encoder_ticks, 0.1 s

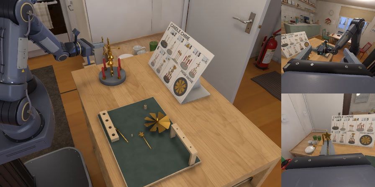R joints -59 47 -14 116 -136 54 -27, 497 89 258, 95 25 -20, 25 -97 0, 3. L joints -39 -32 -65 102 38 92 91, 282 293 459, 35 -93 -9, -92 -36 12, 110. Torso joints 576. Base. Camera 245 -930 827, 31 68 -66, 90 -43 -1
1374,2580,1892,3366,504,2661,1742,3,1607,1686,1306,3210,2484,3095,3089,110,576,0,0,2048

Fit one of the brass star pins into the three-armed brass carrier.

1374,2582,1893,3364,502,2663,1744,5,1605,1687,1304,3210,2484,3095,3089,110,576,0,0,2048
